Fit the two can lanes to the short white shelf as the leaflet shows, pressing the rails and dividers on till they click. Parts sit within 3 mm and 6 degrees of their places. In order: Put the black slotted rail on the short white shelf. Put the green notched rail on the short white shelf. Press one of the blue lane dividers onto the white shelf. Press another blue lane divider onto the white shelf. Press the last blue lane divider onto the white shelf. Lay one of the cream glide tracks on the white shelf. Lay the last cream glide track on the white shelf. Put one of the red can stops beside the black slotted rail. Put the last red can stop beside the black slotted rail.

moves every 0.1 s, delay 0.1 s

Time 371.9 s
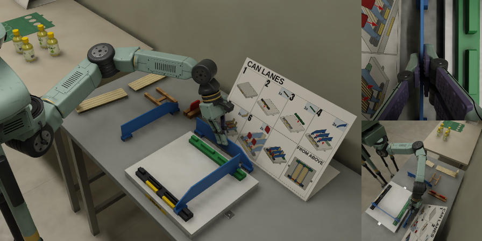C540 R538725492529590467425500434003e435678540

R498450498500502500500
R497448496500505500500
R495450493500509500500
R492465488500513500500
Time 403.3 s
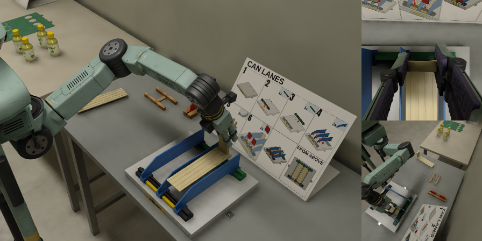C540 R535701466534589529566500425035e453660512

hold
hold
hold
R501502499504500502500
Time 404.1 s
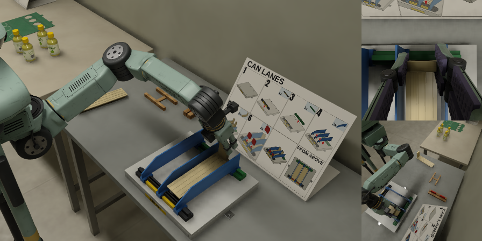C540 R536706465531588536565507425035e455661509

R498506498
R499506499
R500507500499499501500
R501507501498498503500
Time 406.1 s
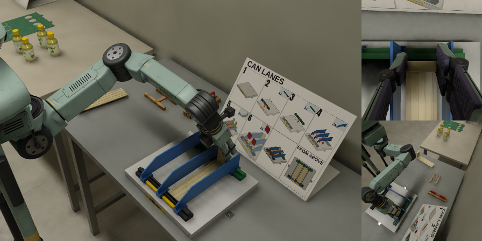C540 R535712465533590529566500425042e454664514

hold
hold
R500486500e500498498
R497474502500499500500
R482474510500495501500
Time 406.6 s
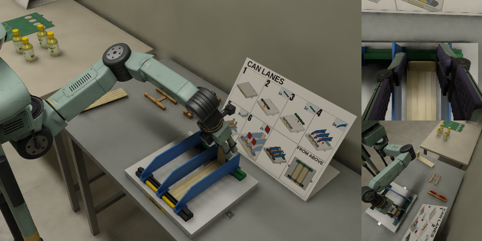C540 R535708466533590529566500425042e454664514

R466483521499490501497
R456490528498487502500
R453495529498485502500
R453498528498485502500
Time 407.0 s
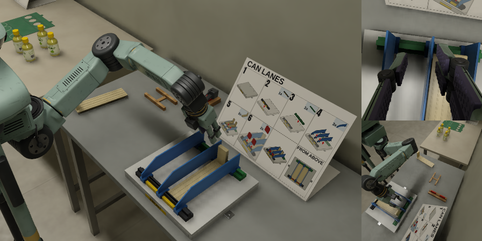C540 R521702475528591531576499435039e446659521

R451499529498485503500
R451500530498485503500e466499526
R451500530498485502500e465501525
R451501529498485502500
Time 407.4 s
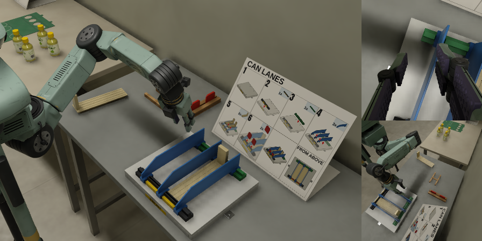C540 R500701487519592534588499453039e431657532

R452501529498485503500
R451501529497485503500
R452500529497485502500
R452500529498486501500e454508517
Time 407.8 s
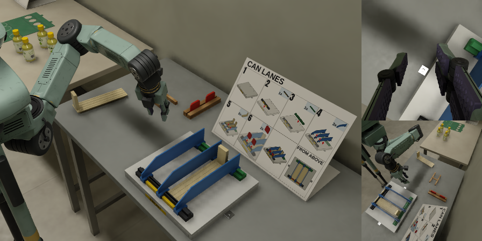C540 R480701499510594533596499473039e414657542

R452501529498485501500
R451501529497485502500
R451501529497485502500e441502504
R451501529497485501500e436498497
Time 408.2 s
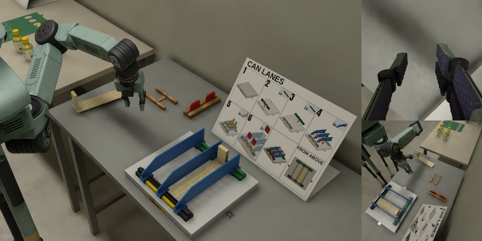C540 R460701512503595531600499493039e393661548

R452500528498486501500e438501494
R452500529498485501500e436498487
R452501529497485501500e438502484
R453500528497486500500e440503479
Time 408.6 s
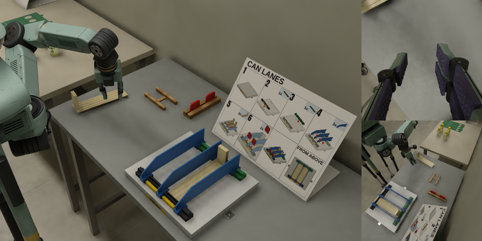C540 R439701524496596528599499515039e365661546

R453501528498486500500e442503474
R452501529498485500500e444500467
R453501528498486500500e450501465
R453501528498486500500e456505467
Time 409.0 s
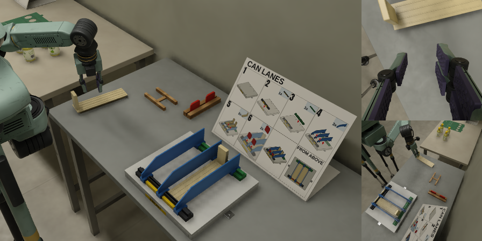C540 R419702537492597522594500535039e340663535

R456502526498486500500e463500465
R464503521499489500500e473498470
R474503516499492500500
R486503509500496500500
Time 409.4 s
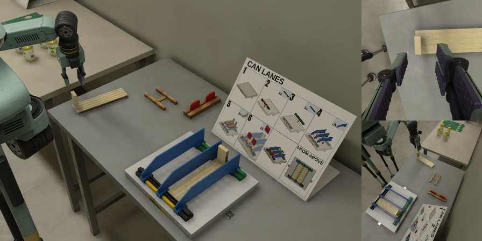C540 R402703547489598518586500551039e323664521

hold
R500500500
R501499500500500500500
R500500500
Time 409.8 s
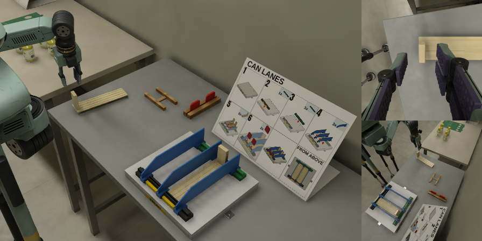C540 R400703548489598518585500553039e321665519

R500502500
R500509500
R501518501
R501526501
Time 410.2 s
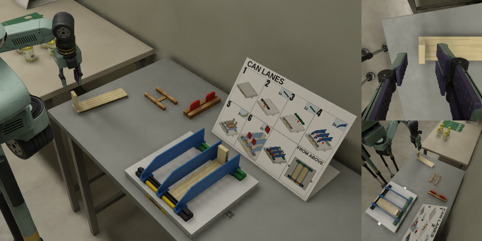C540 R400705548489598517585500553039e321666519

R500529500
R500527499
R500523500
R500518500
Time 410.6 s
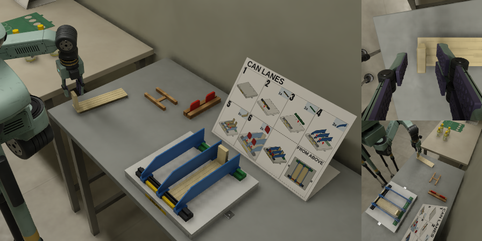C540 R400717548489598517585500553039e319670520

R500512500
R500506500
hold
hold
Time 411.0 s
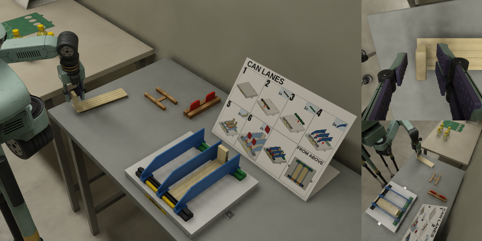C540 R400722549489598517585500553039e319672521

R500500500500499500461
hold
R500500500500500500500
hold
hold
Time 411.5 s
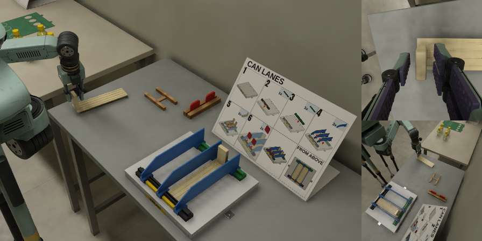C540 R400722549489598517584500554032e319672521

hold
hold
hold
hold
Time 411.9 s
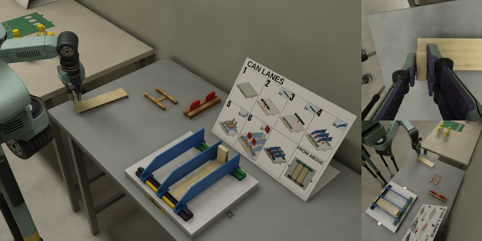C540 R400722549489598517584500554013e319672521

hold
hold
hold
R500485500
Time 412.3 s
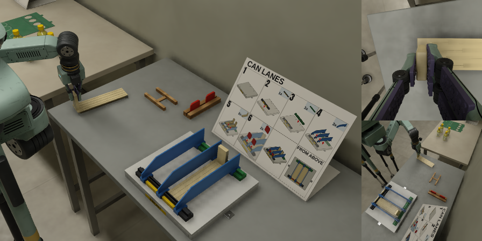C540 R400722549489598517584500554012e319672521

R500469499
R501455498500501500500
R502449495500503500500e507481497
R506447489500506500500e509484501
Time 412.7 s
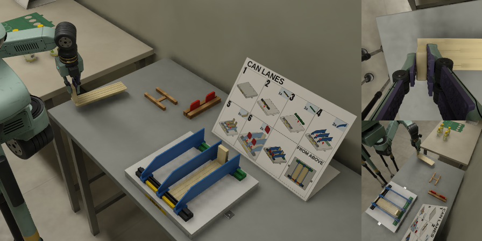C540 R400710548489598517585500553012e320667519

R509451482500510500500e511489506
R512469474500514500500e510494508
R516486468500518500500e509497509
R518497467500520500500
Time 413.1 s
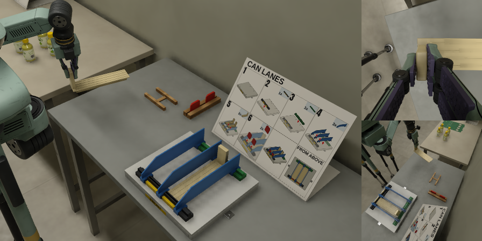C540 R404691541492598519591500541012e324662521

R520500467500520500500
R519501469499519500500
R520501469499520500500
R521501470499520500500
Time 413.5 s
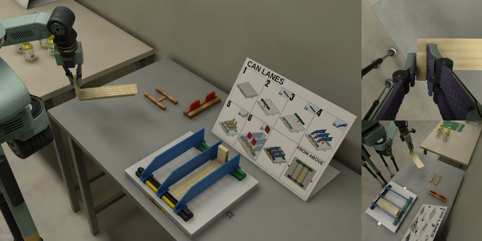C540 R411690527497598521599500513012e329661525

R522501471500520500500e525502523
R522500472500520499500e529503524
R522501474499520500500
R523500475499520500500
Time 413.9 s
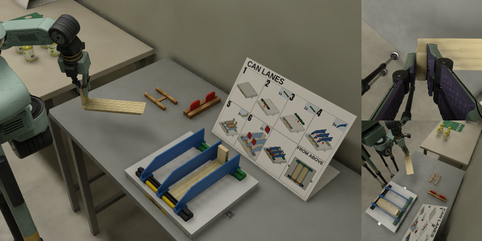C540 R420690514503598521599500484012e339660533

R524500476499520500500
R525500477500520499500
R525500478500520499500
R524500480499519499500
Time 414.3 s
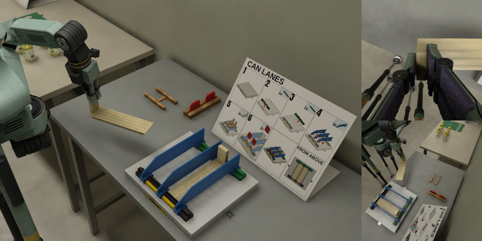C540 R430690504509598519589501455012e352656539

R525500481499519499500
R526500482500519500500
R527500482500520500500e536498508
R527500483500520499500e535501508
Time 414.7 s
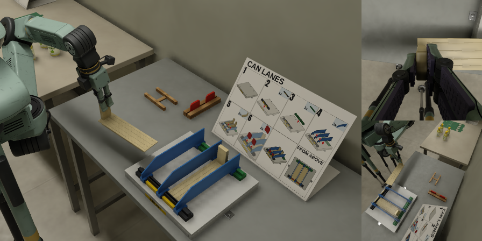C540 R441690495513598515573501431012e366653542

R527500485499519499500e533502507
R529499486499519499500e534502505
R529499486500520499500
R529500487500520499500
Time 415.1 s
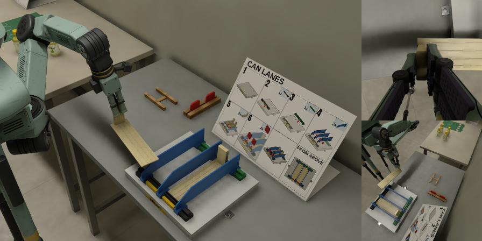C540 R453690488517598510550501413012e382653544

R530500489500520499500
R531500491499519499500
R531500491499519499500
R532500492500519499500
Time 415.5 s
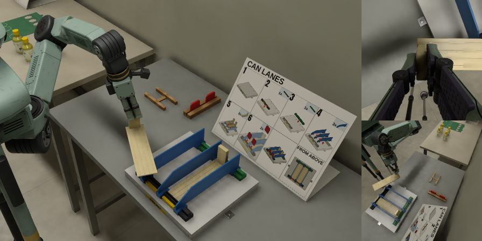C540 R466690483520598505522500402012e396655545

R532499493500519499500
R533499494500520500500
R533500496500520499500
R533500497500519499500
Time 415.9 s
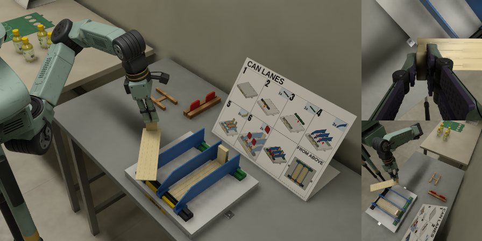C540 R480690480520598499493500400012e410658544

R534500497499519499500
R535500498499519499500
R536500500500520499500
R537499501500520499500
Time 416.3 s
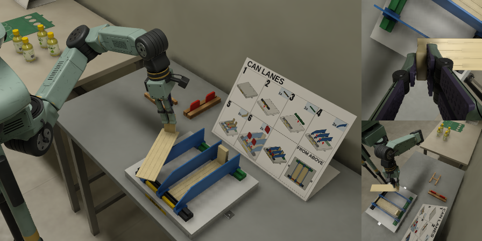C540 R495691479519598493465500406012e422663541

R536500502500519500500
R537501503500519500500e525505486
R537505504500519499500
R532518504500516499500
